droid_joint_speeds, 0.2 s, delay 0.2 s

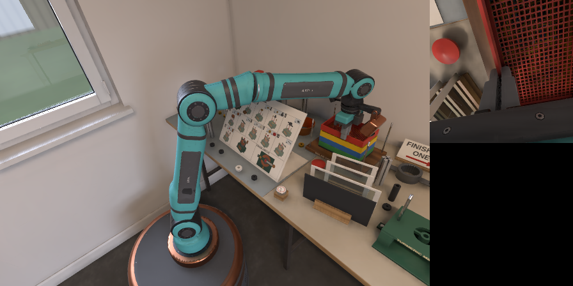R joints 22 12 89 1 78 63, 730 -262 130, 3 1 -100, 100 8 3, 3. Base. Camera -32 -697 754, 33 73 -60, 85 -51 -15

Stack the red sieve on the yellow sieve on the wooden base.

[-0.02, 0.01, 0.00, -0.07, 0.01, 0.04, 0.97, 0.000, 0.000, 0.00]
